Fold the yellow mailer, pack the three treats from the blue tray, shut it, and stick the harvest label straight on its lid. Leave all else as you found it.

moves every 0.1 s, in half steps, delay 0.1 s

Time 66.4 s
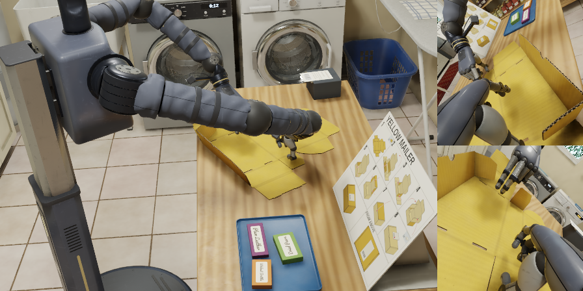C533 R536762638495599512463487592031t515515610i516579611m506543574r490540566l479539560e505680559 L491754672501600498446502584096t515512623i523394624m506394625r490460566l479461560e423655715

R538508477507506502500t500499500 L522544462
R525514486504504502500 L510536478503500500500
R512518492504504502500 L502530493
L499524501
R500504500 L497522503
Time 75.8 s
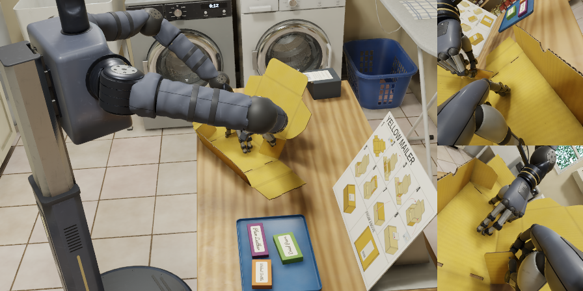C533 R521754642519595526468481593000t514538603i519553611m507544563r490542556l478541551e509669544 L496766664503600497447504585096t515517620i523394624m506394625r490460566l479461560e429667708

R475526498511498504500 Lm496495501
R480524499508498503500t506517494i506478479r500501499 Lt500500501
R487520501505496503500 Lt500501500
hold
R496512504
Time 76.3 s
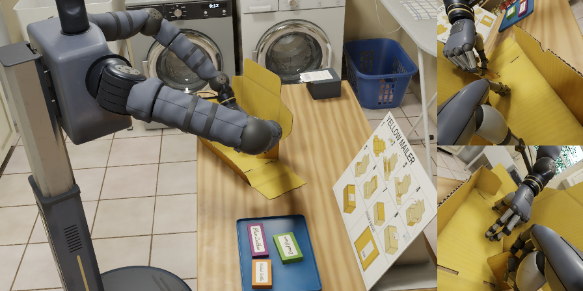C533 R516757641518592534467473591000t517538603i519553611m507545563r490543556l478542551e505679537 L496766664503600497447504585096t514516621i523394624m506394625r490460566l479461560e429667708

Rt504516495i506478478
hold
hold
Rt503516496i506477477 L499500501t500492502i500506501m498500501
R498510504 L499476501t500482503i500515501m500511500
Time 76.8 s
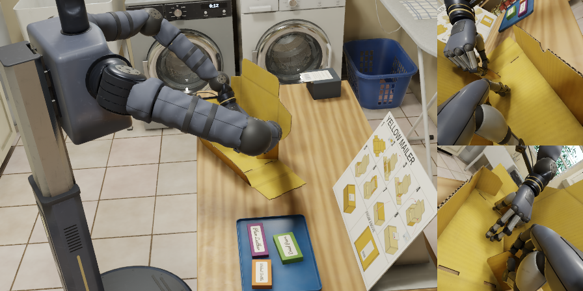C533 R516757641518592534467473590000t518538603i519553611m507545563r490543556l478542551e505679537 L495765664503600497447504585096t514516620i523394624m505393626r490460566l479461560e429667708

L503456503504498504500t500482503i500514500m502513499
L498446507i500511500
L494438511500500500500t501492501i500512500m501511500
L492426515497500500500t501498498i500513500m500512500
L492414518496500498500t500498498i500512500m500512500
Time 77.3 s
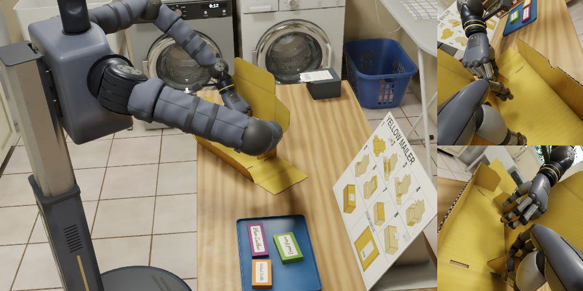C533 R516757641517592534467473590000t518538605i519551609m507545563r490543556l478542551e505679537 L495752666501600499446502584066t515494625i523416625m506410625r490460566l479461560e429655711

L487408525495500497500t500491500i500505500m500512500
L473418542490500495500t500488500i500505500m500512500
L459440563486500493500t500489500m500505500
L448468580485502492500t500501500i500501500
L442492589482502492500t501488498i500508499m500507498r500500499l500500498
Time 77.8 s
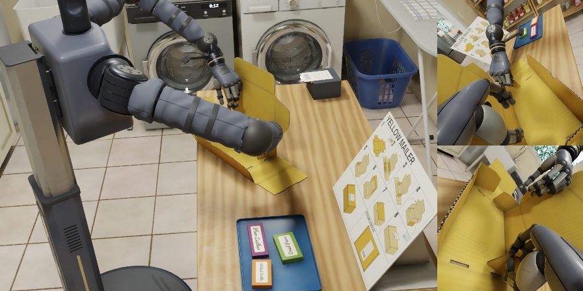C533 R516757641517592534466473590000t518538605i519551609m507545563r490543556l478542551e505679537 L487731677506599491447511584042t515483624i523427625m506425625r490460566l479461560e414642721

Rt503516493i506479477 L440502593481500490500t500498500i500501500m500503500r500500501l500500499
L440504593482500489500m500500501r500500501
L442502591484500490500t499501501m500498501l500500501
L442504591484500490500
L441504590482500489500
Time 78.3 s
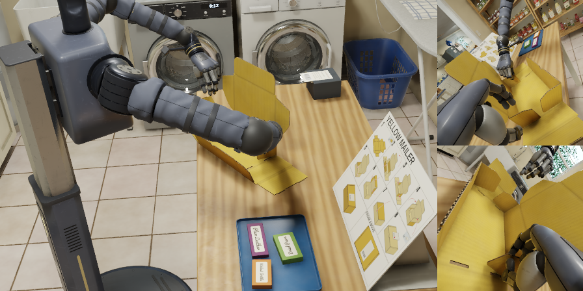C533 R516757641517592534467473590000t518538605i519551609m507545563r490543556l478542551e505679537 L472731701516595475449530581038t515480625i523428625m506427626r490460566l478461559e388653731

L444508587481500490500
L450528576481500490500
L461550559484502490500
L481566527488502492500
L501570499493500495500
